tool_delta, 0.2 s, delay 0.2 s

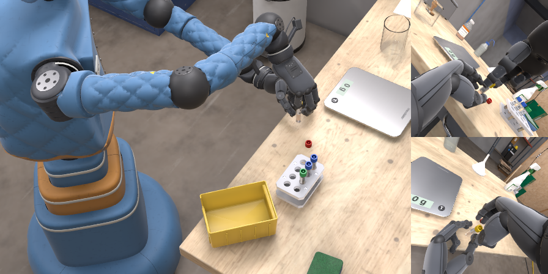R 148 1330 1157, 0 100 1, 60 0 -80, 37, tips 16 20 123, 26 73 125, 6 74 125, -13 40 67. L 146 1370 1163, 19 10 -98, -98 0 -19, 22, tips 17 -28 123, 25 -67 124, 6 -66 124, -13 -40 67. Camera 1409, -6 78 62, 100 7 0

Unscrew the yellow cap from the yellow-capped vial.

R501500500500500500491t500504500i500495500m500494500r500500500 L500500500500500500501t500500500i500500500m500500500r500500500
